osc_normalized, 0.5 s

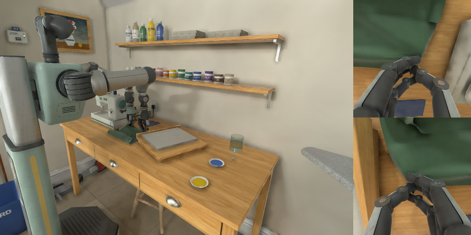R 578 -49 52, 0 -1 -100, 2 100 -1, 0, tips 0 -6 144, 23 -3 143, 0 11 148, -23 -7 143. L 582 127 53, 0 0 -100, 2 100 0, 0, tips 0 6 145, 23 7 143, 0 -10 149, -23 8 143. Base. Camera -263 -1041 551, 74 60 -30, 64 -77 3

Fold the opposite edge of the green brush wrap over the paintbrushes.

[-0.545, 0.015, 0.255, 0.000, 0.000, 0.000, 1.00, 0.000, 0.000, 0.000, 0.000, 0.000, 0.000, 0.000, 0.000, 0.000, 0.000, 0.000, 0.000, -0.546, 0.005, 0.256, 0.000, 0.000, 0.000, 1.00, 0.000, 0.000, 0.000, 0.000, 0.000, 0.000, 0.000, 0.000, 0.000, 0.000, 0.000, 0.000, 0.000, 0.000, 0.000]
